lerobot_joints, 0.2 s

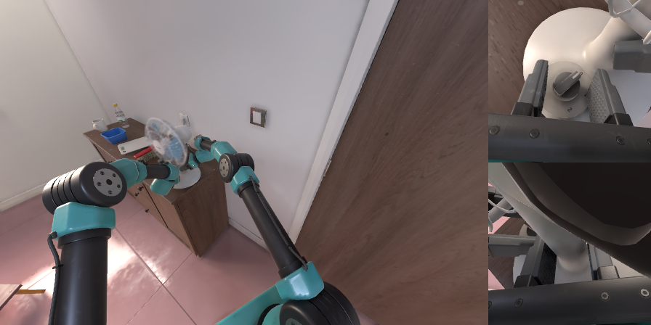R joints -3 73 37 50 58 -97, 874 -42 85, 27 86 -43, 95 -30 1, 35. L joints -15 61 78 36 -18 -50, 835 19 64, 83 -23 -51, -27 -96 0, 45. Camera 46 -39 712, 69 -35 -63, -45 -89 0
{"right_j1.pos": -2.6, "right_j2.pos": 72.9, "right_j3.pos": 37.5, "right_j4.pos": 49.6, "right_j5.pos": 58.4, "right_j6.pos": -96.8, "right_grip.pos": 37, "left_j1.pos": -15.4, "left_j2.pos": 61.5, "left_j3.pos": 78.5, "left_j4.pos": 35.5, "left_j5.pos": -18.3, "left_j6.pos": -50.5, "left_grip.pos": 48}

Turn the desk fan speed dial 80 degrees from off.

{"right_j1.pos": -2.6, "right_j2.pos": 72.8, "right_j3.pos": 37.5, "right_j4.pos": 49.7, "right_j5.pos": 58.3, "right_j6.pos": -96.9, "right_grip.pos": 29, "left_j1.pos": -15.3, "left_j2.pos": 62.1, "left_j3.pos": 76.8, "left_j4.pos": 37.1, "left_j5.pos": -17.5, "left_j6.pos": -52.3, "left_grip.pos": 48}
